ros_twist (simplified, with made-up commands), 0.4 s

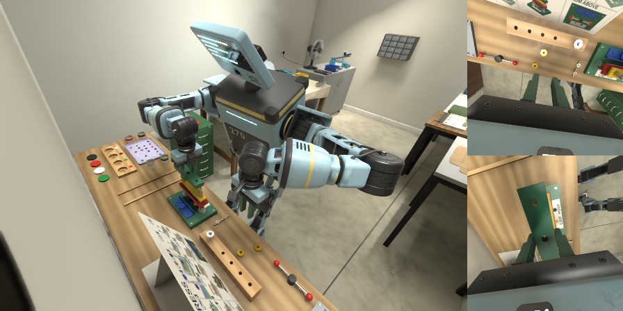R 415 -34 186, 1 -1 -100, -99 11 -1, 38. L 417 271 220, 0 0 -100, -11 -99 0, 25. Base. Camera 804 539 761, -62 -54 -58, -68 73 5

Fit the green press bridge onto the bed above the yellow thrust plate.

right_twist: {linear: {x: -0.017, y: 0.026, z: -0.019}, angular: {x: 0.00, y: 0.00, z: 0.00}}
right_gripper: {position: 0.029}
left_twist: {linear: {x: 0.000, y: 0.000, z: 0.000}, angular: {x: 0.00, y: 0.00, z: 0.00}}
left_gripper: {position: 0.025}
cmd_vel: {linear: {x: 0.000, y: 0.000}, angular: {z: 0.000}}
